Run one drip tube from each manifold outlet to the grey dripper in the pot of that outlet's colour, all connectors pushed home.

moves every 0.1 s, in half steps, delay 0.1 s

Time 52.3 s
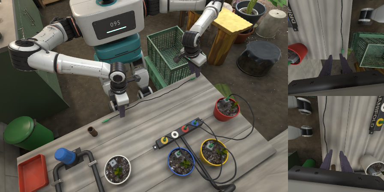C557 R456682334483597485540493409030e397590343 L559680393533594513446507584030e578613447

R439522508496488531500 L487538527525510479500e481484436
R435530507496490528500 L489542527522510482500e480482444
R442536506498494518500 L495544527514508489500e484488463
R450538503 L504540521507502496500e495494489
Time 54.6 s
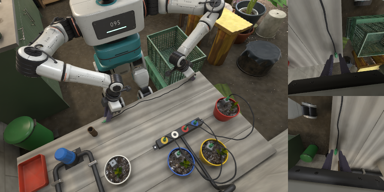C557 R435700334464591480548500412023e397597340 L561700402546585526452500588023e575613438

R493516496e489524494 L507516504
R494510497 L506510503
R499508499 L504506502
hold
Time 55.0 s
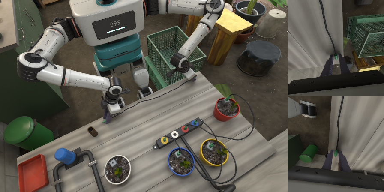C557 R434703334465591480548500412023e395601340 L563703403546585526452500588023e575614438

hold
R500500500501500501477 L500500500500500500477
hold
hold
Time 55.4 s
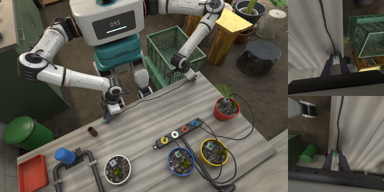C557 R434704334464591481548500412021e396601339 L563703403546585525452500588019e575614438

hold
hold
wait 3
R499502501
hold
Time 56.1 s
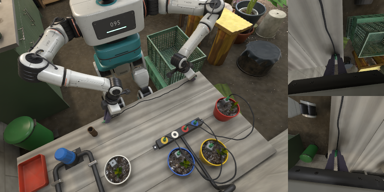C557 R434704334464591480548500412011e396601339 L563703403546585525452500588011e575614438

hold
R499484501 L500484500
R499462501 L500462500
R501436499500502497500 L499436499497498500500
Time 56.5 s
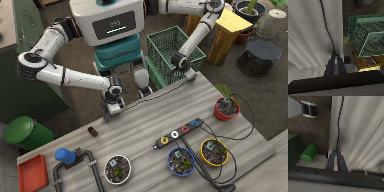C557 R434700334464591481548500413011e394599340 L563699403546585525452500588011e575613440

R503416500500504494500 L497418497496496501500
R503404497502508487500 L494406494490490507500
R503404494502514482500 L492404488486486511500e505460540
R503412489502516476500 L491412481480482514500e503464541
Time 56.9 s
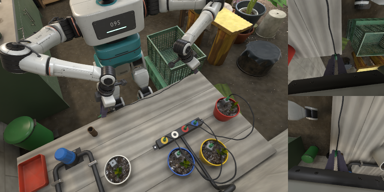C557 R435680333472595483543496410011e383589343 L562680402540589521447504584011e577605447

R506422483502518473500 L489422474476478515500
R505430479502520470500 L487430469476478515500
R506434475502520470500e439490522 L484434463476478515500
R508440471501518472500e446494521 L480440456474478513500
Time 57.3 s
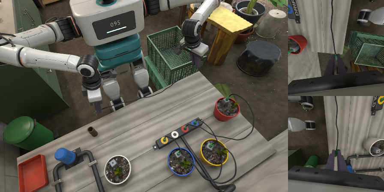C557 R436664329492599488528490404011e368586348 L558663395527596509433512573011e577600454

R509446466499518470500e450502520 L480446450473480515500
R508452462499516470500 L479452446473482515500
R508456459501516469500 L476458443471480513500
R511462456499516467500 L473464437471480513500
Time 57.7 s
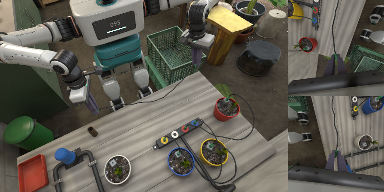C557 R438652321513598488512486402011e357588352 L554652383517598492421518558011e577598454

R511470454498516469500 L472468433470482515500
R513476452498514469500 L469476430470484515500
R513480449499514467500 L469482427469484513500
R511488448498514466500 L468488426467486515500e499500493
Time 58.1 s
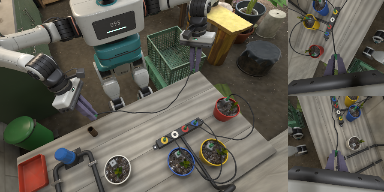C557 R440647310535592484497484401011e350593354 L547647368508596472412520542011e576597452

R511494448498512466500 L468492423468486516500
R514498448498510466500 L467496421468486516500
R516500447500510465500 L467500421468488516500
R514498448500508465500 L467500424467490515500
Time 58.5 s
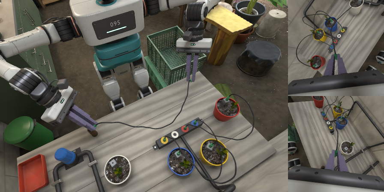C557 R443646299556580480485486402011e345600356 L540646351501587451406517528011e576599448

R513498449500508465500 L465500425466490516500
R513500452500508465500 L468504426467490518500
R514504454500506465500 L471508428467492518500
R517510457501506463500 L474518431467492518500
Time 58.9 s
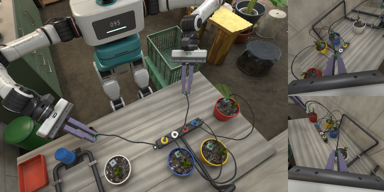C557 R446646288574563477477492403011e342607356 L533646334496572431402511518011e576604444

R517516459502506465500 L475530436468492519500e499536482
R518524461502504468500e509536489 L476548437471494516500
R522532462501504472500 L478564439476494515500
R523542470500504483500 L480582447484496509500
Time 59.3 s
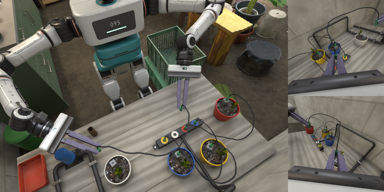C557 R450651279586544475472500404011e344616354 L527656320491556417401501511011e575614438

R522550479 L487592457
R522546488499500499500 L494592470
R519544493 L498586480e486548480
R514538498 L500572486e488536484
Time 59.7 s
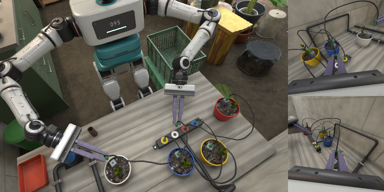C557 R455661276588541474472500404011e349622351 L525675313491553416401500510011e572626432

R511530497 L499558490
R509520497 L499542493
R507516499 L500528494
hold
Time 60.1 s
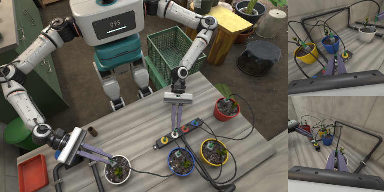C557 R457667275587541474472500404011e351625350 L525685311491553416401500510011e570632430

R500502500 L500504500
hold
hold
hold
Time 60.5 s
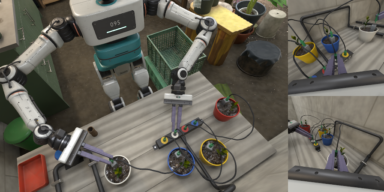C557 R457667275587541474472500404011e351625350 L525686311491553416401500510011e570632430

R499502499 L500500500
R497504497 L501504499499500501500
R497506497 L501510499
R497510497500500497500 L501512499497500500500
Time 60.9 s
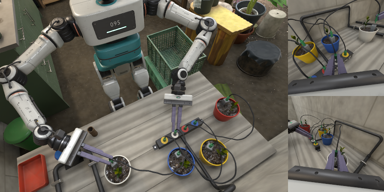C557 R457668275588541474472500404011e351625350 L525687311491553415401500510011e569633430

R499512499 L501510499
R499510499 L500510500
R500508500 L500510500
R500510500 L501512501
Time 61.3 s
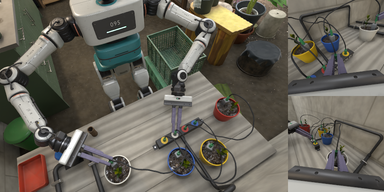C557 R456670275588540474472500404011e352627350 L525689311491552415401500510011e569636430

R500514500 L501514501
R500516500500500503500 L501514501503500500500
R499522501 L501522501
R499530501503498506500 L503530503506498500500
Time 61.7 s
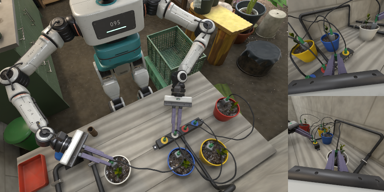C557 R456671275588540474472500404011e352628350 L525690311491551415401500511011e569637430

R499538501 L503538503508498500500
R497542503505498509500 L504546504511498500500e496496490
R497550503 L506550506511498500500
R497556503507498510500 L506556506514498500500
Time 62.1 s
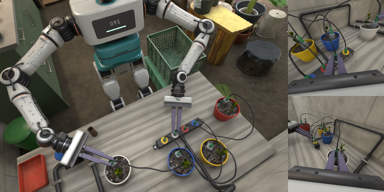C557 R456672275588539474472499404011e353629349 L525691311491551415401500510011e568637430

R497560503507498513500 L507560507516498499500
R497560503 L507564507
hold
hold
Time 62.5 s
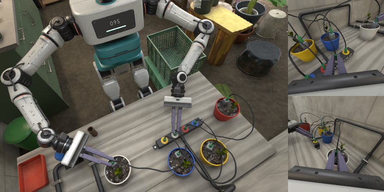C557 R457673274588540474472499404011e354630349 L525692310491551414401500510011e568638430

hold
L507554507516498499500
hold
hold
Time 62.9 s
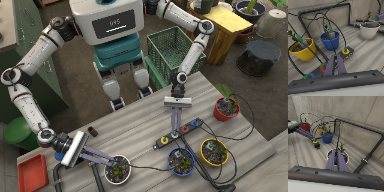C557 R457673274588540475472499404011e354630349 L525693311491552415401499510011e568638429

R497540503505500509500 L504538504511498500500
R499524501503500506500 L503522503506500500500
R499510501503500503500 L501508501503500500500
R500498500500500500500 L499496499500500500500
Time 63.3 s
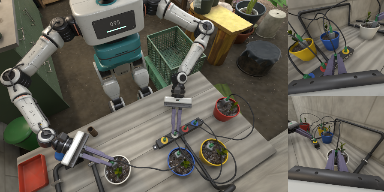C557 R457673274588540474472500404011e352630350 L525693311490551415401499511011e568638430

R500496500 L499494499
hold
hold
R500498500500500500512 L500496500497500500512
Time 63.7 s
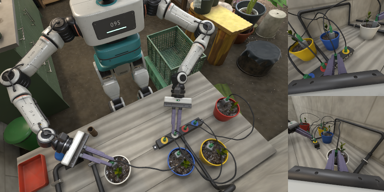C557 R457673274588540474472500404011e352629350 L525693311491552415401499510011e568638430

R500500500 L500498500499500501500
hold
hold
R499504501
